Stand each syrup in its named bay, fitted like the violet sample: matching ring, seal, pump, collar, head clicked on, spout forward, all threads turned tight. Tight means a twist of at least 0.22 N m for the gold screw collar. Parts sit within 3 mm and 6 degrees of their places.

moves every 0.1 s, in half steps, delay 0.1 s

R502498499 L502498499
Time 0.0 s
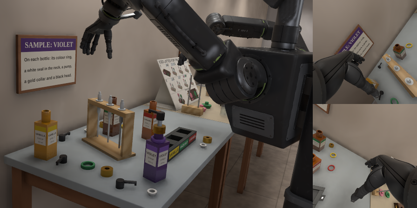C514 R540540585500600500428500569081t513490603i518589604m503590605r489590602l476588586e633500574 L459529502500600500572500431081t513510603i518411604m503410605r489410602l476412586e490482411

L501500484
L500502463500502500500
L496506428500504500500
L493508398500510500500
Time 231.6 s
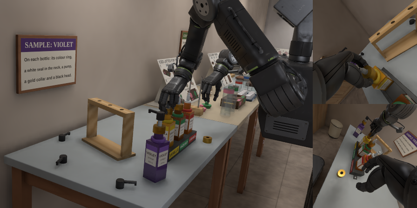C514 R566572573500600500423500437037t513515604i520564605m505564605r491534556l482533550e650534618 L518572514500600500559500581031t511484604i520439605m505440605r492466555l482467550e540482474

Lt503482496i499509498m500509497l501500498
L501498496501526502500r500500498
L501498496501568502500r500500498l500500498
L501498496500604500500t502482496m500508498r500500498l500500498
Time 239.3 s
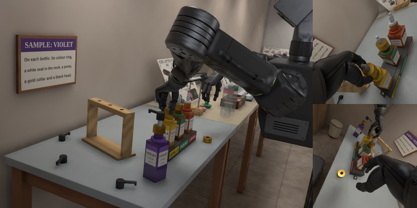C514 R566572573500600500423500437037t513515604i520564605m505564605r491534556l482533550e651534618 L518573513499600500557501418024t513479604i518439605m505446604r492464547l481465542e521506422

L502500499500516500500
L501500497500518500500
L501500497500518500500
L504500499499518498500
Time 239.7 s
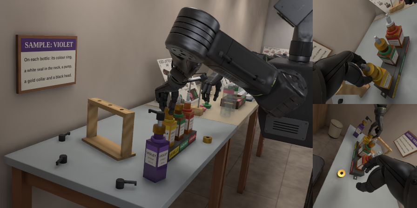C514 R566572573500600500423500437037t513515604i520564605m505564605r491534556l482533550e651534618 L517573513499600500551501414024t513479604i518439605m505446604r492464547l481465542e521507421

L504500499500520500500t498470488i500521493
L504500499500520500500
L504500499500520500500
L502500499500520500500
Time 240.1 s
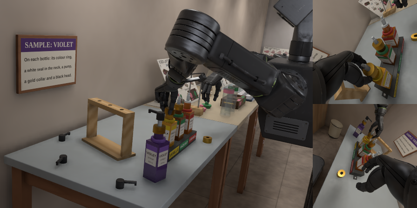C514 R566572573500600500423500437037t513515604i520564605m505564605r491534556l482533550e651534618 L518573513500600500542501409024t513479604i520439605m506446604r492464547l481465542e522508420

L504500499500516500500t501472489i497521494m499511496
L505500496500512500500t509483492m499506498
L506498494500510500500t509486494i497518495m499508497
L506498494500508500500i497518495
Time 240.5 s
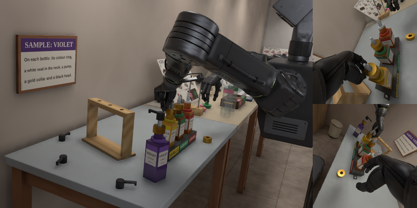C514 R565573573500600500422500437037t513515604i520564605m505564605r491534556l482533550e651534618 L517573514500600501533501406000t506460598i520444605m505452602r492464547l481465542e521509419

L508500493500508500500t508489495m500509496
Lt507493497i498515495m500508497
L508500493497508499500t506498500i500512497m500505499
L508500493497512499500t506502502i500510498m500503500
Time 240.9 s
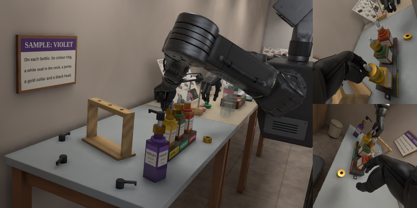C514 R565572573500600500422500437037t513515604i520564605m505564605r491534556l482533550e651534618 L517573514500600501529501404000t508458598i519445606m505451603r492464547l481465542e521509418

L508500493500516500500t506505503i500509498m500502500
L508502493500518500500t505507503i499508498m500501500
L508502493500520500500t505509504i500507499r500500501l501501501
L508502493500518500500t505510504i500506499m499500500r500501502l501501502
